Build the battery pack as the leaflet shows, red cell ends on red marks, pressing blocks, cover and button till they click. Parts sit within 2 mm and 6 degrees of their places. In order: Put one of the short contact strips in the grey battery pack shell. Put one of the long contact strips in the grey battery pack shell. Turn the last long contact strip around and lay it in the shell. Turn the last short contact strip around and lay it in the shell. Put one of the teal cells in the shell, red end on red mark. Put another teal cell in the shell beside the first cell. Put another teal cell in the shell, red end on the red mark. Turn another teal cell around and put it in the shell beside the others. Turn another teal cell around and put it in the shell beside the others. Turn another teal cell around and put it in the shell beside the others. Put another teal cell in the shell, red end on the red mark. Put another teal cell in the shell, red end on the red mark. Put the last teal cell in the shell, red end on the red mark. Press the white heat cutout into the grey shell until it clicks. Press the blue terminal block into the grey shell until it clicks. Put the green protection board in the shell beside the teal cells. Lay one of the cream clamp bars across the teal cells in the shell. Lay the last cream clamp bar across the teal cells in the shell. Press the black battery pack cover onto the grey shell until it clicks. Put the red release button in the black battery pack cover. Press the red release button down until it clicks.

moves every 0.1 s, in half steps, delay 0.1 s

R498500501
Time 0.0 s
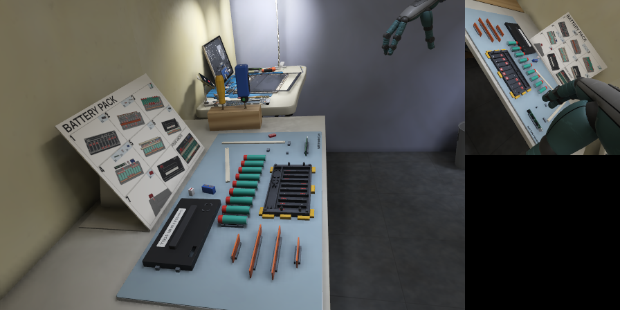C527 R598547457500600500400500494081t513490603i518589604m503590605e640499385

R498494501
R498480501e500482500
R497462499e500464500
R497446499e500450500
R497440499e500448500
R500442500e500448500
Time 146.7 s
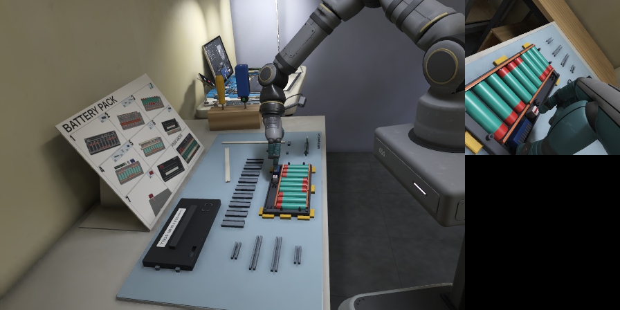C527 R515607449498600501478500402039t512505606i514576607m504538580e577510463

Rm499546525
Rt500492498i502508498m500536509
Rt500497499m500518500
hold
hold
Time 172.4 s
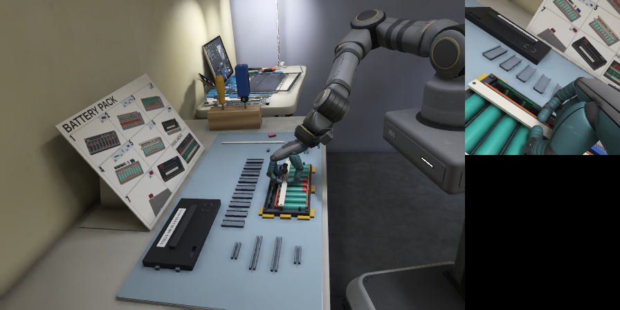C527 R516613426491596472403498523003t515527590i516547592m505538553e587540497

R500504500
R500502500
hold
hold
Rt500504499
Rt500501499i500498499
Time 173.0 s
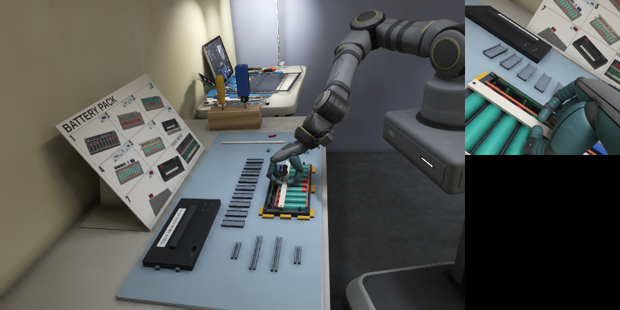C527 R516614426491596472403498523003t515527590i516547592m505538553e587541497

Rt500499500i500501500
Rt500499500i500502500
Rt500498500i500503500
Rt499495501i499508500m500499503
Rt500497500m500500505
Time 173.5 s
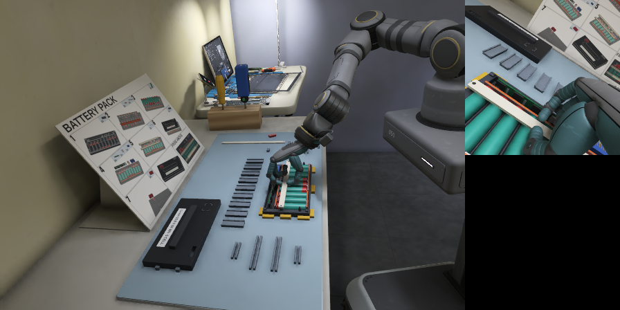C527 R516614426491596472403498523005t515525590i516549592m505538553e587541497

Rt500499500m500500505
Rm500500505
Rm500499504
Ri500499499
Rm500500502
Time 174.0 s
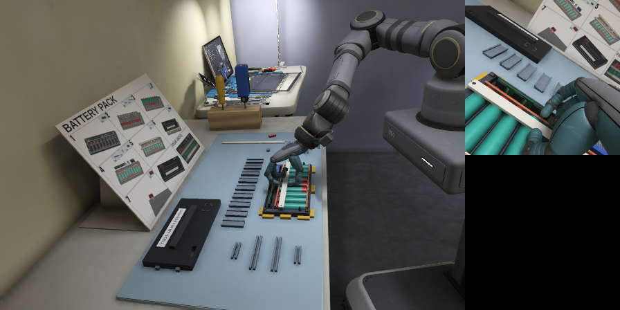C527 R516614426491596472403498523010t515524591i515555592m505536561e587541497

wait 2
R500486500e506496503
R498472505500502500500t499498500i499502500e507486501
R492462536502512499500e523476508
R484464572502526499500e533474512
R476478605502546499500i500501500e537484514
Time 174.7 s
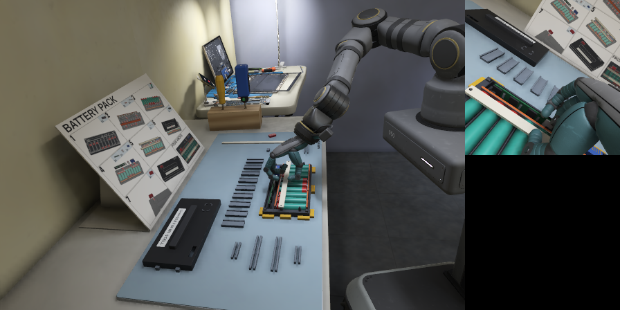C527 R516610430490596473404498526012t514522591i514556591m505537562e591538498

R472494623504560498500e525496509
R470502631504570498500e514506506
R471506633505574497500e504506503
R471506633505574497500e496510500
R469508634505574497500e484512495
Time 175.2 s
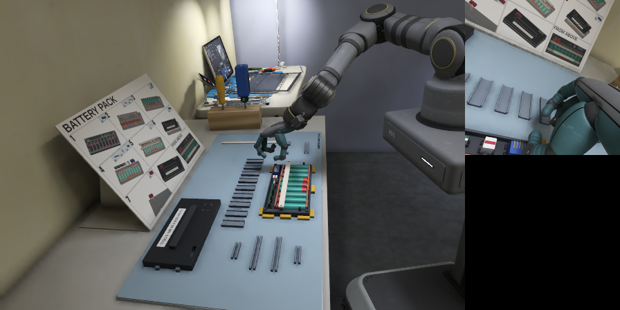C527 R510608457481596481426498567012t514522591i514557591m505537562e594538499

R469506634505574497500e478516493
R469508634505576497500e472514490
R469506634504576495500e466518486
R468508632503574496500e456520480
R470508622503574496500e448526475
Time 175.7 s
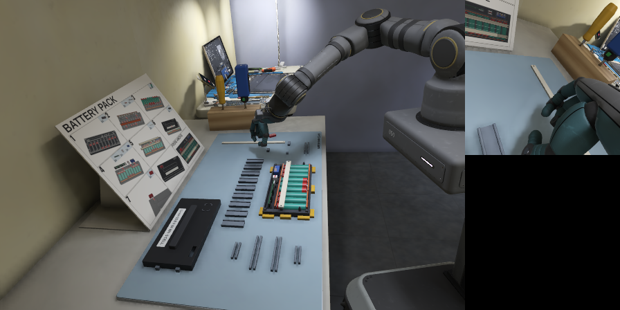C527 R503610486478597496473497596012t514522591i514557591m505537562e588541497

R473510607503572496500e440530468
R481514576503562496500
R488518545503548496500
R494514519503528496500
R498508505502514499500
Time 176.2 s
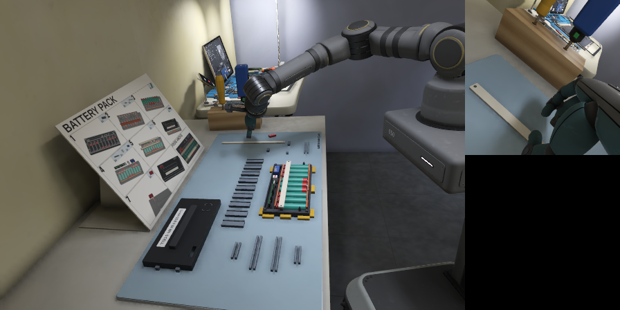C527 R498613505481598507518496598012t514522591i514557591m505537562e578547491

hold
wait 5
R499498498
hold
hold
R497508499
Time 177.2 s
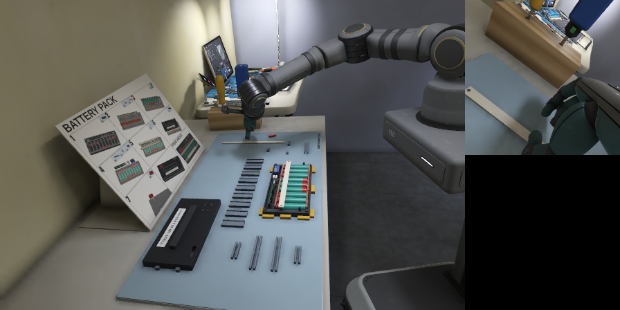C527 R498613506482598508522496598012t514522591i514557591m505537562e577547491

R495520498
R495530498
R496532497
R499526498497500499500
R500518500t500503500i500497500
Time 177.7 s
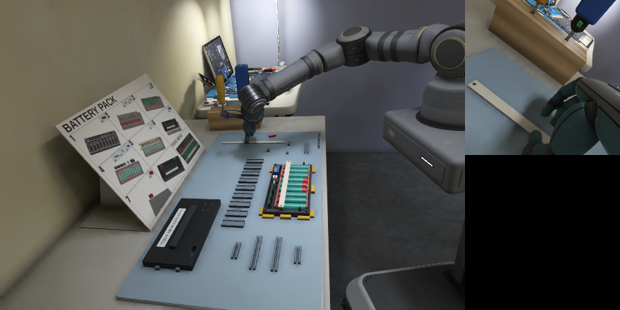C527 R497618505482598508522496598012t514522591i514557591m505537562e576550489

R500510500t501505500i501495500
R500506500500500500500
Ri501495500
Rt500502500i500495500
Rt500502500i500495500
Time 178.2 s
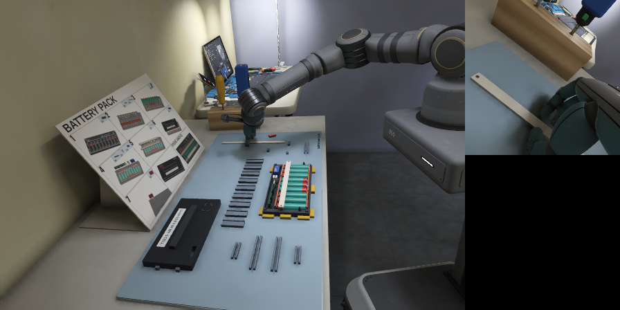C527 R497620505482598507522497598006t515526590i515551592m505537562e576550489

Rt500503500i500495500
Rt500503500i501495500
Rt500499500i500499500
Rt500501499i500498498m500500499
Rt500503498i500497497m500500497
hold
Rt501504499i501496499m500500497
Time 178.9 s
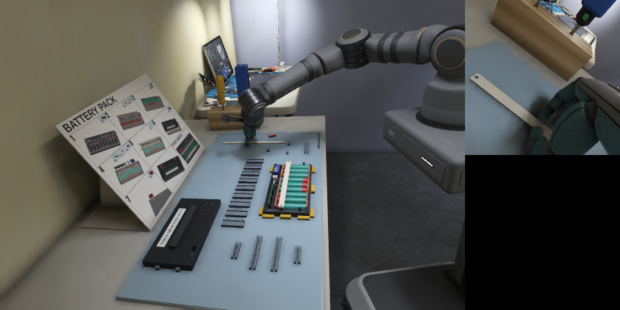C527 R497620505482598507522497598003t515526590i515547591m505537561e576550489

Rm500500497
Rt500505498i501495498
Rt500506498m500500497
R498498501
R500486500
R501470497500498500500t501507498i501494497m500500498
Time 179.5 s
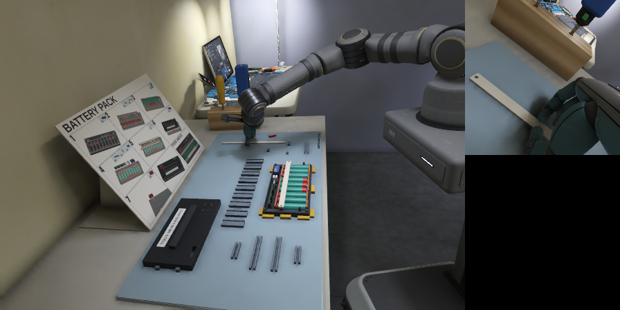C527 R497620505482598508522497598003t515526590i516547592m506537556e576550489

R508444480500490500500t501506498i501495497e518474517
R516428458501478502500t500504498i500496498m500501498
R528440424501460502500t500503498i500497498m500501500
R537464399499446503500t500504498i500496498
R542488383498438501500i501496498e548472527
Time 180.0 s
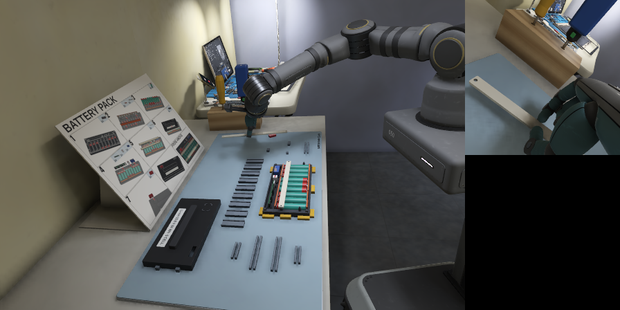C527 R500608497480598505506496600003t515526591i515547592m506538554e583542494

R546496376498436501500t501505498i501495498m500500499e543480522
R545500375497434499500t501506497i501494497e536486517
R545500375496434500500t501507497e529486512
R545500375496434500500e523488508
R545500375496434500500e516488505
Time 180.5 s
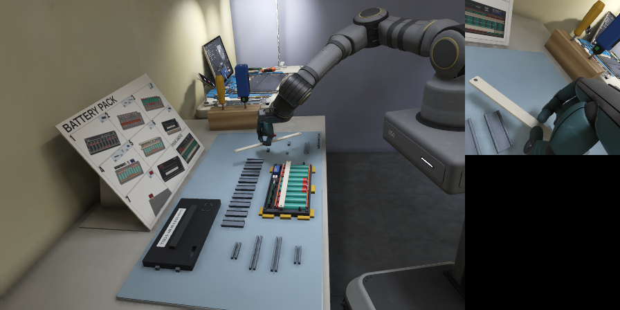C527 R510608470479598494460497591003t515526591i515547592m506538553e591538498

R544500373496434500500e507490501
R542500374496434500500e502492499
R542500374496434500500e493494495
R543500376497434499500e488498495
R540502384497434499500e484498491
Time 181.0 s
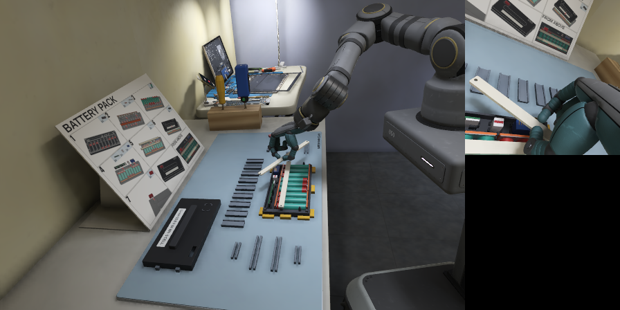C527 R520607442485597482421499561003t515526591i515547592m506538553e590536497

R535506395497436499500e485500492
R524512426497446499500e495500498
R513518457497458499500
R506514481497476499500
R502508495497488499500t500505498i501496497
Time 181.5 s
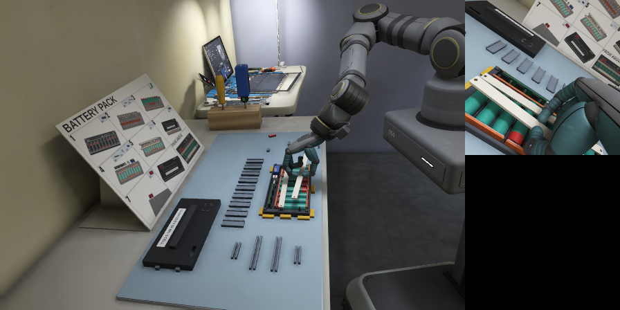C527 R526610425494597477403500525003t515526591i515547592m506538553e589536497

Rt500503498i501497498
Rt500503499m500500501
Rm500499502
R498500501
R498504501498502496500
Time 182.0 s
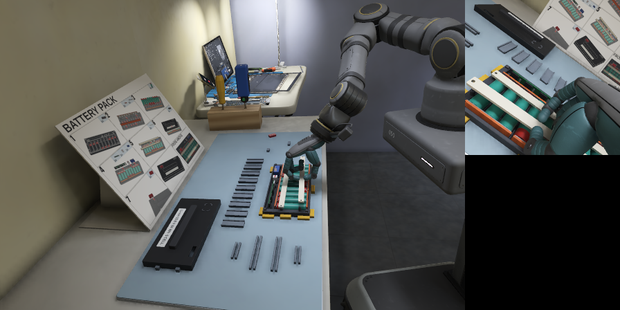C527 R526610424495597476402500522003t515526591i516547592m506537554e589536497

R498510501499502494500
R497512499498502492500
R497512499
R498512501
R500510500
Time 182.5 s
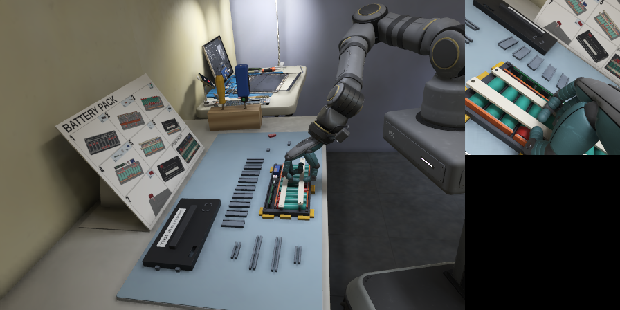C527 R526612424498597475403504523003t515526591i516547592m506537555e588537496

R500508500
hold
hold
Rt500504498m500500501
R500490500t500505498i500496498m500501500
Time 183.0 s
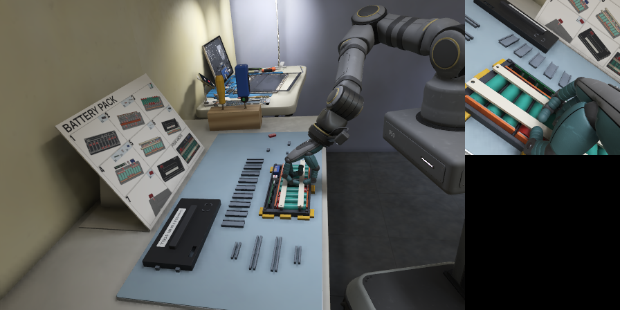C527 R526613424498597475403504523003t515526591i516547592m506537555e588537496

R500478500t501506498m500501499
R500476500t501505498m500501498
R500486500t501503499i501497499m500500499
Rm500500501
hold
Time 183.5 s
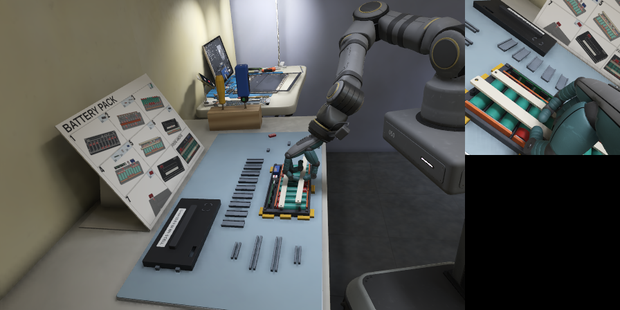C527 R526610424498597475403504523003t515526591i516547592m506538554e588535496

hold
R498502501
R498506501502498499500e499508503
R498512501500496500500
R500514500500494500500
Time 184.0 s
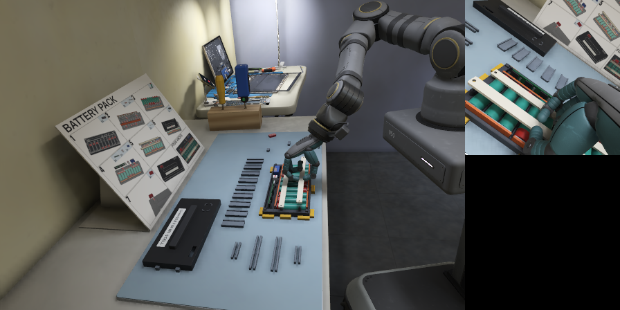C527 R526611424499597475403504523003t515526591i516547592m506538555e588536496

R500512500
R500510500
R498508501
R498506501
hold
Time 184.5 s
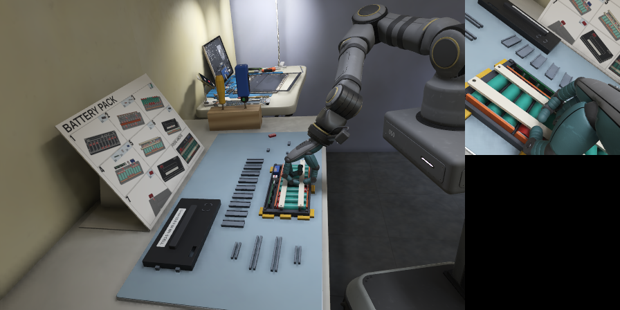C527 R526613424499597475402504520003t515526591i516546592m506538555e588537497

Rt500504498i500497498m500499501
R500500500t500505498i500496498m500499500
Rm500500499
hold
R498500501m500501498
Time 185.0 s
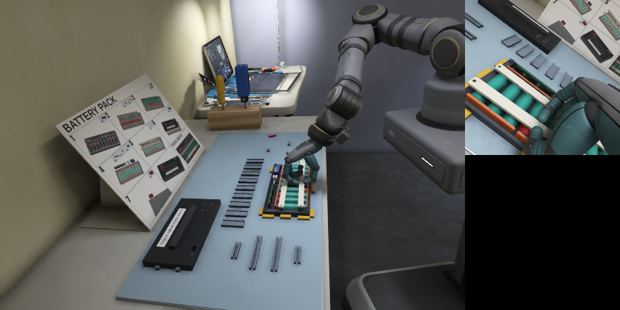C527 R526613424499597475402504520003t515526590i515547592m506537555e588537496

hold
hold
R500488500t501503499i501498499
R500480500m500499501
R500480500m500499502
hold
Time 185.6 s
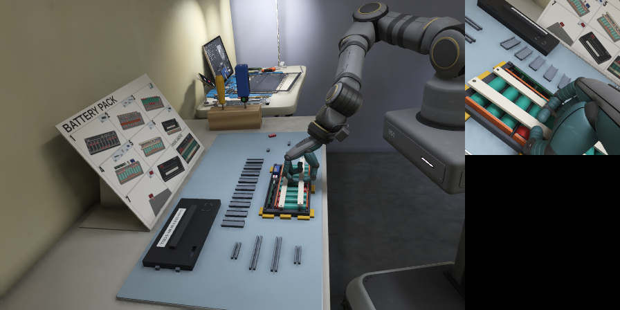C527 R526611424499597475402504520003t515526591i516547592m506537554e589535496

hold
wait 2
R500504500501504502500
R500508500501506502500
R499512498502508504500
R499512498
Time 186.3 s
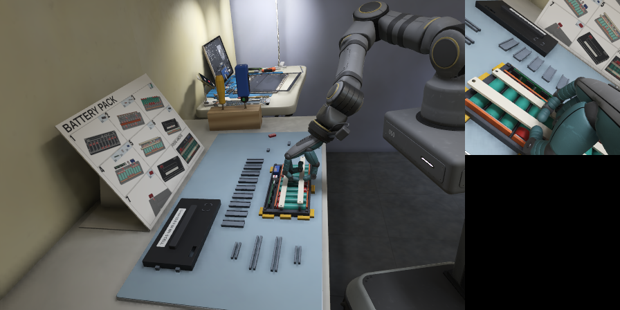C527 R526611424498597475403503523003t515526591i516547592m506537555e588536496

R498512501
R499510503
R498508501
R500506500
hold
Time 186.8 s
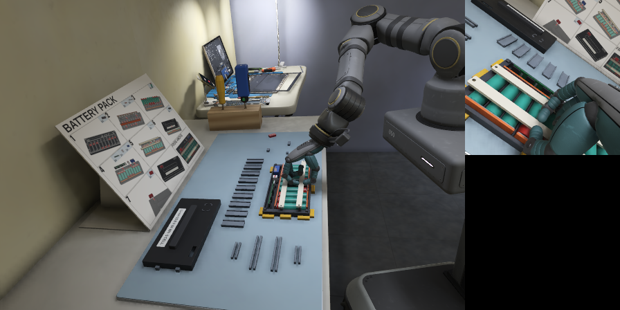C527 R526614424496597476403502524003t515526591i516547592m506537555e587537496

R500500500t500504498i500496498
hold
Rm500500499
hold
hold
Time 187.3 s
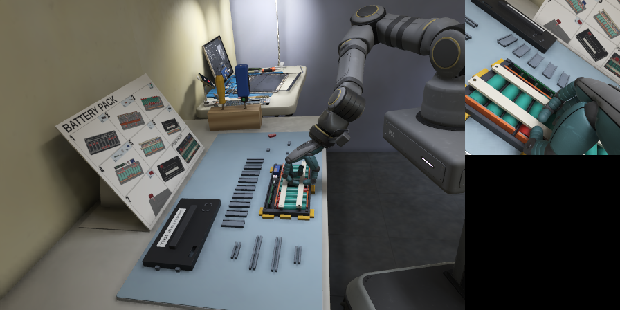C527 R526614424496597476403502524003t515526590i516547592m506537555e587537496

hold
R500488500t500503499i500497499
R500478500m500500501
R500478500
hold
hold
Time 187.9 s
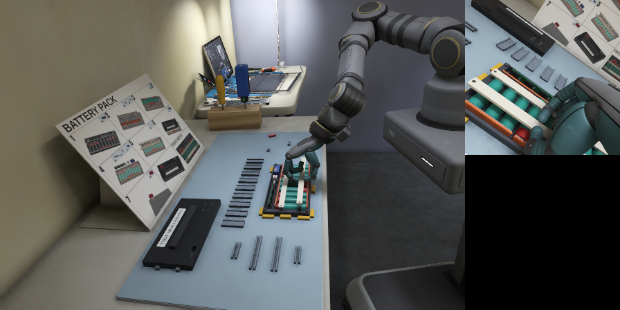C527 R526611424496597476403502524003t515526590i515547592m506537555e588535496

R498498501
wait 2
R499504498502500504500
R499508498505502509500
R499510498
R500510500
